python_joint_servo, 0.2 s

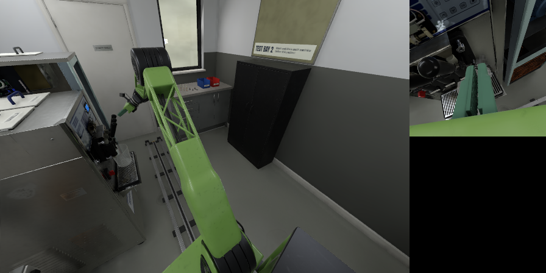R joints 9 44 80 -113 -61 -112, 1049 42 316, 34 76 -55, 91 -42 -2, 5. Torso joints 725. Base. Camera 6 138 762, 61 -52 -59, -65 -76 0
arm.servo_j([0.155, 0.767, 1.400, -1.968, -1.060, -1.960])
arm.gripper.move(0.005)
torso.move(0.725)
base.move(0.000, 0.000, 0.000)

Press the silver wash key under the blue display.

arm.servo_j([0.123, 0.789, 1.267, -2.050, -1.183, -1.899])
arm.gripper.move(0.002)
